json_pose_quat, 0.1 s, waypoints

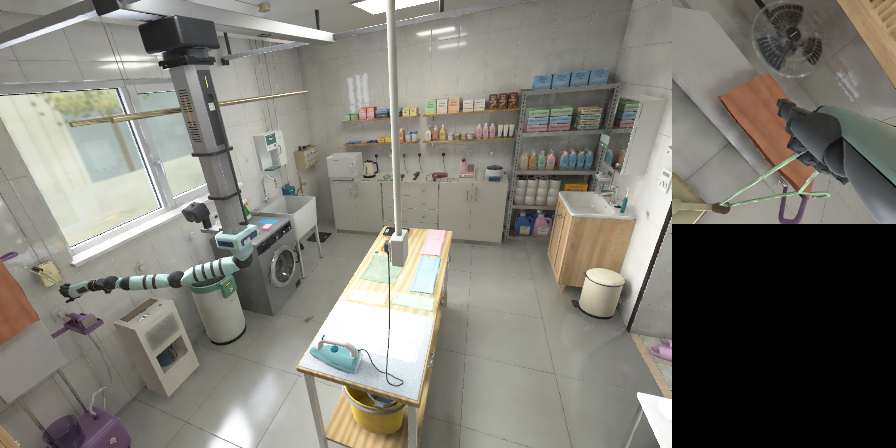R 773 511 1256, 98 -4 17, 7 99 -16, 0, tips 59 98 79, 23 56 72, 5 53 76, -12 52 75, -29 49 70. Base. Camera -1203 1159 2083, 41 -82 -41, -91 -39 -11
{"arm": {"position": [0.773, 0.511, 1.256], "rotation": [0.762, -0.037, 0.641, -0.078], "gripper": 0.000, "thumb": [0.059, 0.098, 0.079], "index": [0.023, 0.056, 0.072], "middle": [0.005, 0.053, 0.076], "ring": [-0.012, 0.052, 0.075], "little": [-0.029, 0.049, 0.070]}, "base": [0.000, 0.000, 0.000]}

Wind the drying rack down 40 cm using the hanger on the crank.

{"arm": {"position": [0.783, 0.498, 1.278], "rotation": [0.746, -0.009, 0.659, -0.092]}}
